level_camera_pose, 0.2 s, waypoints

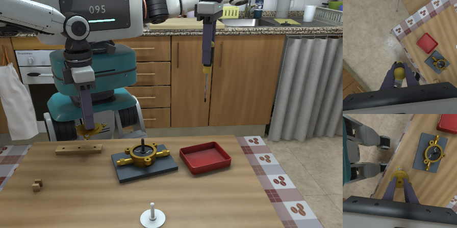R -230 371 692, 1 100 0, 42 0 -91, 26. L 113 232 852, 0 100 0, -35 0 -94, 28. Base. Camera 484, 0 45 89, 100 0 0
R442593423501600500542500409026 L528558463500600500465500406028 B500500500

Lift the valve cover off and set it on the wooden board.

R439599424500600500541500409022 L528558463500600500464500407000 B499500500
